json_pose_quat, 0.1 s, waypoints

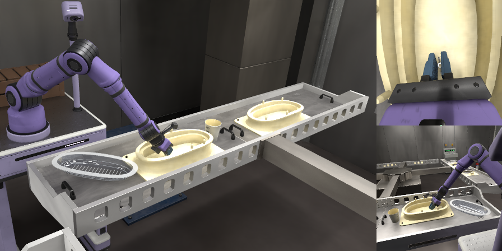R 713 399 947, -8 64 -77, 99 12 0, 11. Camera 1899 -543 1850, -67 59 -45, 64 77 7
{"arm": {"position": [0.713, 0.399, 0.947], "rotation": [0.255, -0.624, -0.703, -0.226], "gripper": 0.011}}

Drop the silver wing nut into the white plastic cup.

{"arm": {"position": [0.712, 0.402, 1.011], "rotation": [0.255, -0.625, -0.703, -0.226], "gripper": 0.000}}
